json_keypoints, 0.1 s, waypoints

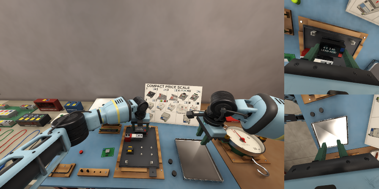R 388 -265 185, 0 1 -100, 100 1 0, 33. L 524 26 63, -1 0 -100, 1 -100 0, 76. Base. Camera 118 3 601, 84 3 -55, 3 -100 0
{"right": {"points": [387.9, -265.9, 305.1, 361.7, -265.3, 185.0, 415.0, -264.7, 185.2]}, "left": {"points": [524.9, 26.6, 182.7, 524.5, -21.6, 62.9, 523.7, 74.0, 62.6]}, "base": [0.0, 0.0, 0.000]}

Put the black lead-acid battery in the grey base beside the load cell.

{"right": {"points": [388.6, -266.8, 305.2, 362.4, -265.3, 185.2, 415.1, -265.0, 185.2]}, "left": {"points": [525.6, 26.4, 183.7, 525.2, -16.8, 63.8, 524.4, 68.8, 63.5]}, "base": [0.1, -0.3, 0.000]}
